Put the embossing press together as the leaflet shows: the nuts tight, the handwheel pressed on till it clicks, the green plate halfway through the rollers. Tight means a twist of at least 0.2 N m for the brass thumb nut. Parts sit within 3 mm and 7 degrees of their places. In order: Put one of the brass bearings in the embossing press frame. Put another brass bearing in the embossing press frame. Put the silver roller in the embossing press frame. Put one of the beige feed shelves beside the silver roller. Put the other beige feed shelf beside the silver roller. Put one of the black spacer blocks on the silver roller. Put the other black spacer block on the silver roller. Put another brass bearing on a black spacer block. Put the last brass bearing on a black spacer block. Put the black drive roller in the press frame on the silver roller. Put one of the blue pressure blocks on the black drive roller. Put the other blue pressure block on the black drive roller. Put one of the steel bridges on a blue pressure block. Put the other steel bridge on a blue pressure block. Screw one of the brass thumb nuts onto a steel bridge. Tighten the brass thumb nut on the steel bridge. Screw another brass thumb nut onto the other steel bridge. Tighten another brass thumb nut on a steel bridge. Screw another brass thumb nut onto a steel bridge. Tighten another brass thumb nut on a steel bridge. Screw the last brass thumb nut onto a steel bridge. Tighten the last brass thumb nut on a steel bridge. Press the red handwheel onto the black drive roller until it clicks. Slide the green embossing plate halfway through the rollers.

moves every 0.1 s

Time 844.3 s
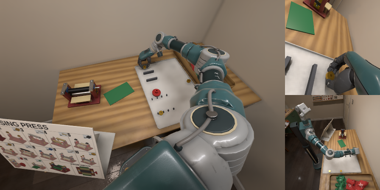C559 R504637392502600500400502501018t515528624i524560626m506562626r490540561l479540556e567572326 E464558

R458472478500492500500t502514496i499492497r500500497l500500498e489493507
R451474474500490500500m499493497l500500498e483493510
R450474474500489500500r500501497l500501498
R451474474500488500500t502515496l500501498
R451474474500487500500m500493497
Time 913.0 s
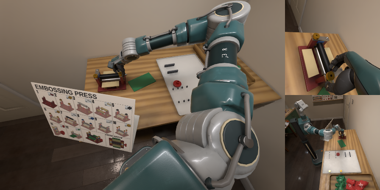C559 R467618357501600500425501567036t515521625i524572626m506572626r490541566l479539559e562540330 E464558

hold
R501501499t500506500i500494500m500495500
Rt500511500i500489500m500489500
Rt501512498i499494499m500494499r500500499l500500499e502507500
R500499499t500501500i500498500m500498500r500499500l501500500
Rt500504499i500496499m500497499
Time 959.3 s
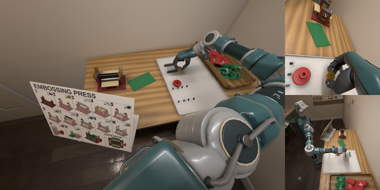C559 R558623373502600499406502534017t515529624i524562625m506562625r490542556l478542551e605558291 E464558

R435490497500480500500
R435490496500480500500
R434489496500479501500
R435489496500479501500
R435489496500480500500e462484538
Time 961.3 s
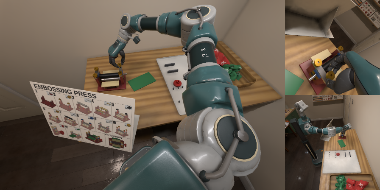C559 R465613371501600500414501448017t515529624i524562625m506562625r490542556l478542551e544544336 E464558

R503499501
R501501499
R500503498
R500504498
R500505499
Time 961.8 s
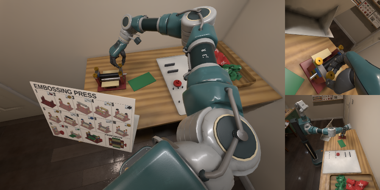C559 R466614371501600500414501449017t515529624i524562625m506562625r490542556l478542551e545545336 E464558

R500506499
R500506498
Rt501513496i498492497m500494498r500501499
Rt501510498i498493498m500496499
hold
Rt501511497m500495498
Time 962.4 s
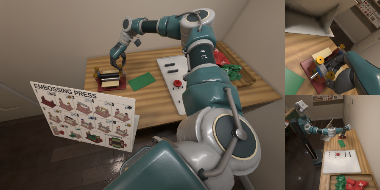C559 R466616371501600500414501449018t515529624i524562625m506562625r490543556l478542551e545546336 E464558

R500500499t500506499i499496499m500497499
Rt500500499i500499500m500499500
R499501499t500499500i500501500m500501500
R499501498t500499500i500501500m500502500
R498500498t500498500i500502500m500503500
R497499496t500497500i500503500m500503500
R495499495t500492500i500509500m500509500r500498504l500499502
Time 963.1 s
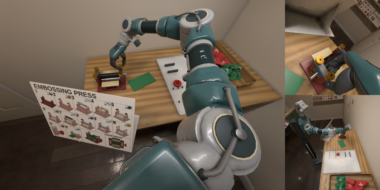C559 R465617371501600500414501449025t515525624i524565626m506565626r490543556l478542551e544546336 E464558

R494499495r500499504l500498505
R495499492t500495500r500498507l500499504
R497499487t500497500
R498499484r500499505l500500502
R495499485t501503500r500500502
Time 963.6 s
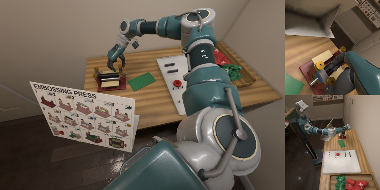C559 R463617367501600500414501449044t515514624i524573626m506573626r490540564l478540556e545546336 E464558

R491499489t501504500r500500502e494496501
R488499493t500506500l501500502e489497502
R486499498500499500500t499507500
R488499503t497506499
R490499508t494506499l500499501
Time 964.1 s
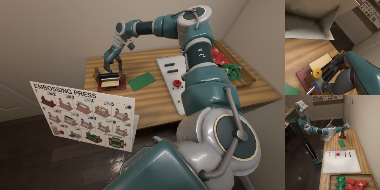C559 R458617364501600500414501448038t521520625i524573626m506573626r490540566l479540559e541545337 E464558

R494499512t492503499
R499500513500500500500t491499500e493510501
R505501513t492495500e497511501
R511501510t494493501e501509501
R514501506t497490501
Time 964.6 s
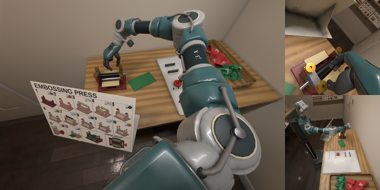C559 R458616370501600500414500448030t511528623i524573626m506573626r490540566l478539559e539548337 E464558

R515501501t500489502
R514500495t504489502
R511500490t506492501
R507500486t508496501
R501499486t506500500
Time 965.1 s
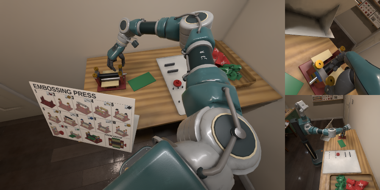C559 R463617368501600500414501448045t512513625i524573626m506573626r490540566l478539559e544548336 E464558

R495499487t504503500
R491499490t501506500
R489499494t499508500
R488499498t498508499
R487499503t496508499
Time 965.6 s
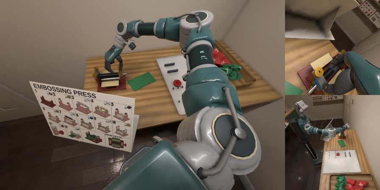C559 R459617364501600499414501449041t520517625i524573626m506573626r490540566l478539559e543547336 E464558

R489500507t494507499e484499502
R494500511t492503499e486501502
R500500513t493499500
R506501513t494496500
R510501509t497494501
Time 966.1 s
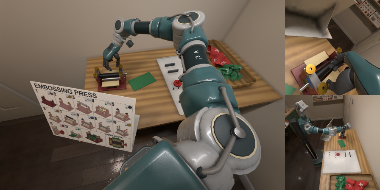C559 R457616369501600500414500449030t512528623i524573626m506573626r490540566l478539559e538548337 E464558

R513500504t499492501
R514500500t502490502
R514500495t504489502
R512500490t508491502
R507500486t510496501
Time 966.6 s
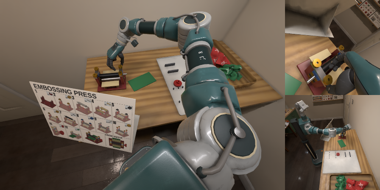C559 R463617369501600500414501448043t509516625i524573626m506573626r490540566l478539559e544548336 E464558

R501499485t509501500
R496499486t505503500
R492500490t503504500e497497500
R489500494t499504500
R490499496t497504499
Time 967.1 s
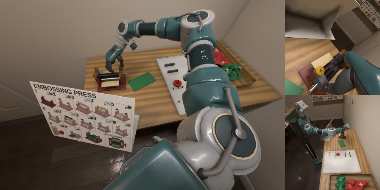C559 R460617364501600500414501448040t519518625i524573626m506573626r490540566l478539559e544547336 E464558

R494499498t496503499
Rt495503499
Rt495503499
Rt494502500
Rt494502500
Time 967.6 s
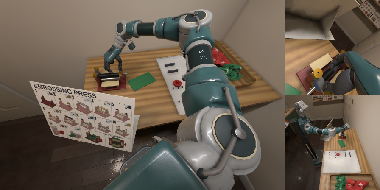C559 R459617364501600499414501449037t518521624i524573626m506573626r490540566l478539559e543547336 E464558

R496499502t493501500
R492499505
R492499509t493499500
R495500512t492497500
R502501512t494495500
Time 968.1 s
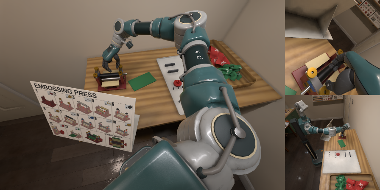C559 R456616367501600499414501449032t514526624i524573626m506573626r490540566l478539559e539548337 E464558

R507501511t496493500
R511500508t499492501
R513499504t502492501
R513499498t504492501
R512499493t506495501e510497499
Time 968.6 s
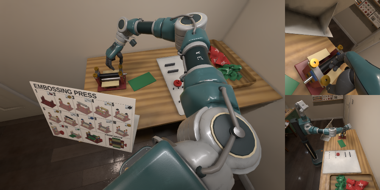C559 R461617370501600500414501448041t509517624i524573626m506573626r490540566l478539559e541549336 E464558

R508499489t507499501
R504499486t506502500
R500500486t505504500
R495499488t503505500
R491499491t501505500
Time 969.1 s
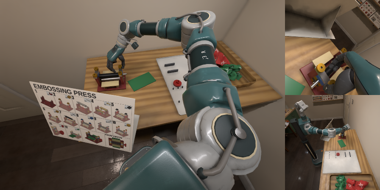C559 R462617365501600500414501449042t518516625i524573626m506573626r490540566l478539559e545547336 E464558

R488499494t499505499
R487499498t498505499
R487499503t496505499
R490499508t495504499
R495500512t493501500
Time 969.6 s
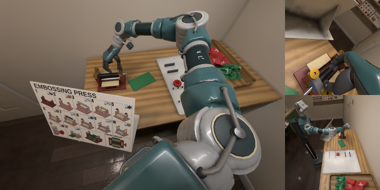C559 R457617366501600499414501449034t520524624i524573626m506573626r490540566l478539559e540548337 E464558

R501501513t493499500
R506501512t493496501
R511500509t495493501e501501500
R514500505t497490501e506498499
R515501499t500488502
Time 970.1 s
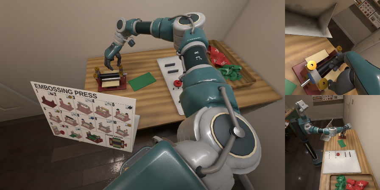C559 R459617371501600500414500448031t510527623i524573626m506573626r490540566l478539559e540549337 E464558

R514501494t503488502
R512500489t507491502
R507500486t510496501
R500500485t508501500
R494500487t505503500
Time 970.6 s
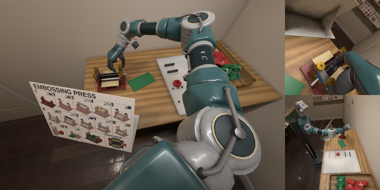C559 R463617366501600500414501448044t516514625i524573626m506573626r490540566l478539559e545548336 E464558

R491499491t501505500
R489499495t498506500
R488499499t497506499
R488500503t496505499
R490499508t493505499
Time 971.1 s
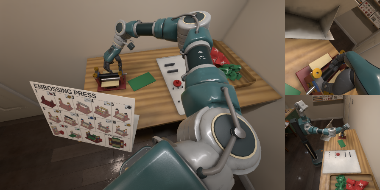C559 R458617365501600499414501449038t522521624i524573626m506573626r490540566l478539559e541548337 E464558

R494500512t491503499
R501500513t491499500
R506501512t493496500e495499500
R511500508t496494501e501499500
R514500505t498492501
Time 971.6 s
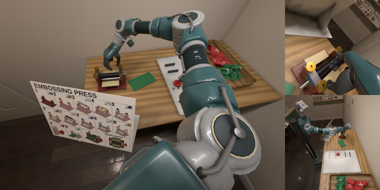C559 R458617370501600500414501448030t510528623i524573626m506573626r490540566l478539559e539548337 E464558

R515500499t501490502
R514501494t504490502
R513501495t507492501
R511500499t510497501
R508499503t508500500
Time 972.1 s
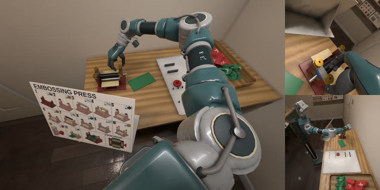C559 R464617370501600500414501448042t513516625i524573626m506573626r490540566l478539559e544548336 E464558

R506500504t502503500
R504500502t500504500
Rt499504500
hold
hold
hold
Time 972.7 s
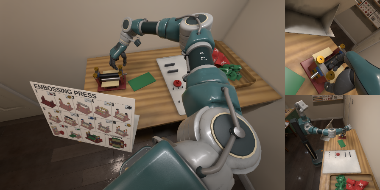C559 R466617371501600499414501448038t515520625i524573626m506573626r490540566l478539559e544549336 E464558

hold
hold
R501499499
hold
R501500499
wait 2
R499499498t500504500i500495500m500496500
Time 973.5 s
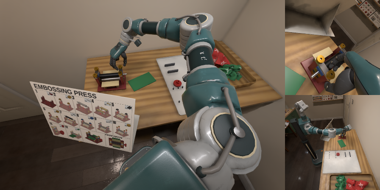C559 R466617372501600499414501448038t515520625i524573626m506573626r490540566l478539559e545549336 E464558

Rt500510500i500489500m500490500
Rt500505499i500497499m500497499
R499498498t501520494i499490497m500490496r500500498l501501498
Rt500503500i500496500m500496500r500500501l501500500
Rt499496501i500502501m500497501r500500501l500500501
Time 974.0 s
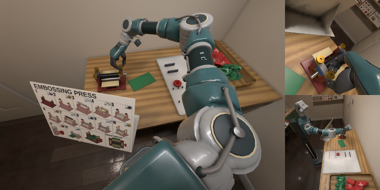C559 R466617371501600499414501448019t515530623i524564625m506564624r490540565l479539558e544549336 E464558

R500499499t501512497i499496499m500496499r499500500l500500501
R500500499t503531487i497487495m499489494r500500497l500500498
Rt504533485i498484494m499486493
Rt503527489i498486495m499488494r500500497l501500497
Rt504532485i497481493m500484492r500500497l501501497
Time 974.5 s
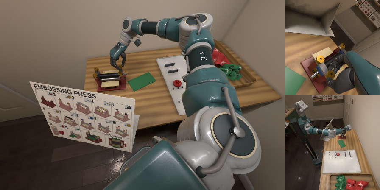C559 R466617371501600499414501448016t516533623i524564625m506563624r490540563l479539557e544549336 E464558

Rt504533485m500483493r500500497
R499499498501503500500t505538481i496478492m499481492r500500497l500500498
R500500498501516500500i497479492r500500497l500500498e514494497
R500500498501531500500m500483492l500500498
R500500498500540500500t503535484i498482493m502487494r500501498l500501498
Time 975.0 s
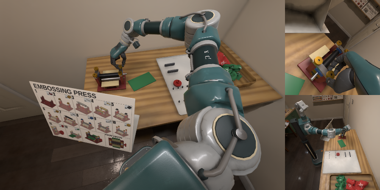C559 R466617372501600500405501468013t516532624i525562625m503560624r490540559l479540553e550546335 E464558

R500500498500541500500t501530487i496485494m502489495r500501498l500501498e521481493
R500500498500538500500t501525490i496488496m501491496
R499500498500535500500t500520493i497490497m501493497r500501499l500501499
R499500498500526501500t501518494i498491497m501494497
R499500498500513500500t501516495i498492497m501494498r499502499
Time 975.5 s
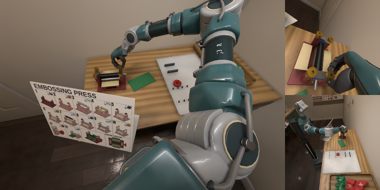C559 R466617372501600500405501530016t514531624i525562625m506562624r490541557l478541551e555535332 E464558

Rt502516495
R500500499t503519494i497491497m500492497
Rt504524491i497489496m500490496
R500500498501505500500t504527489i497487495m500488495
R500501498501515500500t504528489e489478497
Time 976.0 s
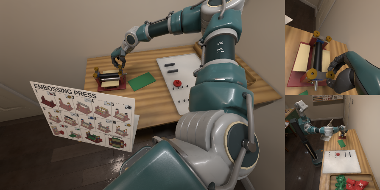C559 R466617371501600500406501535015t514532624i525562625m506562624r490543556l478542551e555533331 E464558

R500500498500522499500i497486495e486476497
R500500498499525499500t504528488e491486498
R500501498500526500500t505527489e499503501
R500500498500528500500t505525490i496487495m500489495e504516504
R500500498500532500500e503523506
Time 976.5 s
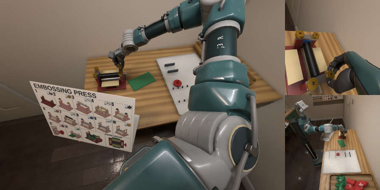C559 R466617371501600500430501571015t514532624i525562625m506562625r490543556l478542551e552528331 E464558

R500500499501534500500t504524491e498524507
R500499499501524500500
Rt503525490
hold
hold
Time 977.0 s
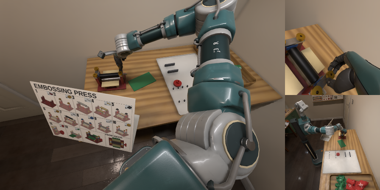C559 R466617371501600500456500590016t515532624i524563625m506562624r490543556l478542551e551534333 E464558

R500500499500518500500e493512504
R500500498500535500500
R499500499500543499500
R499500499500541499500
R500500498500527499500t503527490i497485495
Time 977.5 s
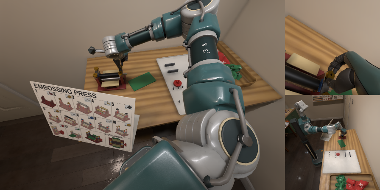C559 R466617371501600500509500600016t515532624i524563625m506562624r490543556l478542551e541537336 E464558

hold
R501499499500502500500
hold
Rt505524490i497486495
R500500499500503500500t504522491i497487495m500490496
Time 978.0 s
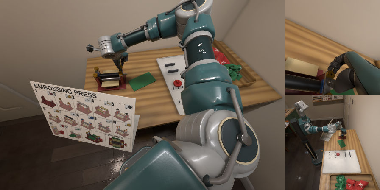C559 R466616371501600500518500598016t514532624i524563625m506563624r490543556l478542551e538538336 E464558

R500500499500517500500t504521492i497488496m500491497e482500501
R499500499500533499500t504522492i497487496
R499500499500542499500t505525490i497486495m499489496
R500500499500541500500e466508500
R501500498500527500500t508524491
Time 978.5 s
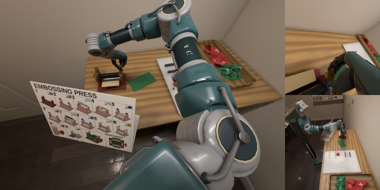C559 R466617371501600500570499572015t510532623i524562625m506563625r490543556l478542551e525540336 E464558

Rt510524491i497487495
hold
hold
R499500499500518500500t511523492m500490496
R499500500500535500500
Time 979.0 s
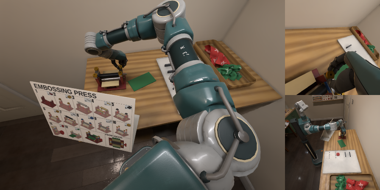C559 R465617371501600500582499557015t510532623i524562625m506563625r490543556l478542551e521541336 E464558

R499500500500544500500
R499500500500541500500t513523492i497488496e473513496
R499499500500527500500t516522492
Rt518521493m500492497
Rt518519493i497488496
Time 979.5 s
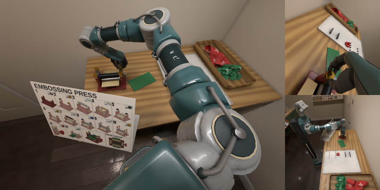C559 R466617371501600500599499514014t508533623i525562625m506562625r490543556l478542551e512546335 E464558

R499499500501501500500t518518494i497489496m500493497
Rt517518494
Rt516517494
R500500500500503500500t515518494
R500500499500513500500t508523491i497487495m500489495
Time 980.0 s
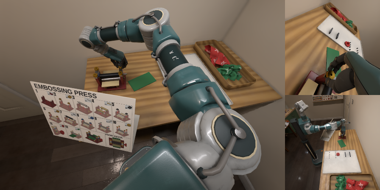C559 R466617372501600500599499511016t517531624i524562625m506563625r490543556l478542551e511546335 E464558

R500500498500524500500t507528488i497484494m499487494e483503496
R500499498500531500500t508530487m499486494
R500499498500530500500t509531486i496483493m499485493e482506495
R500499497500520500500i496484494m500484493
Rt495525489i498489496
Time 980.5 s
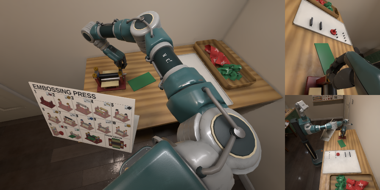C559 R466616372502600500595498469000t527551617i522557623m505559623r490543556l478542551e504547332 E464558

R495498495t492509496m501488495
Rt491505499i500492498m500491497
Rt494502500i499493498m500492497
Rt493495503i500497499m500496498r500499502l500499501
Rt490481506i500506501m501505500r500499503l500499503
Rt489472507i501512501m501511501r500498508l501497506
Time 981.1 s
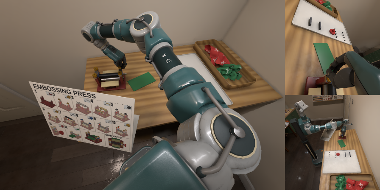C559 R466616372502600500595498468000t528551617i523560624m506561624r490542558l478541552e503548333 E464558

Rt488469507i501511501m500512501r500499505l501498507
Rt486464507m500508501
Rt484463506i500503500m500503500r500500502
Rt482460505r500500502
Rt481471500r500500502
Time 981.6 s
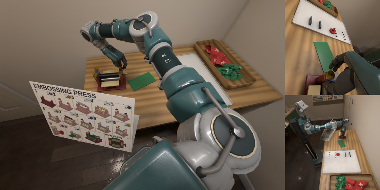C559 R465616371502600500595498468043t514514625i524571625m506572625r490540564l479539559e503548333 E464558

Rt498503500r500500502
R503498499500500501500t505515500
Rt508516501
Rt504509500
Rt502504500
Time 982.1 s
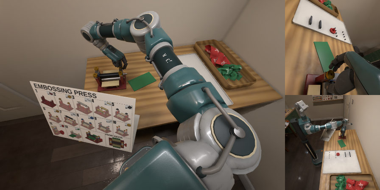C559 R465616372501600500595499468036t514521625i524572625m506572625r490540566l479539559e504547333 E464558

hold
hold
R502497498500499500500
R508487497500492500500
R516476497501484500500e522472504
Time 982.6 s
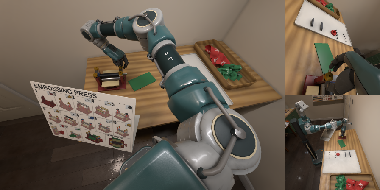C559 R468613371501600500597499476034t515522624i524572625m506572625r490540566l479539559e507546333 E464558

R526475495501473500500e535463504
R533480493500465500500e546466503
R537485493499463500500e552475502
R534487494499468500500e550481499
R521492495500480499500
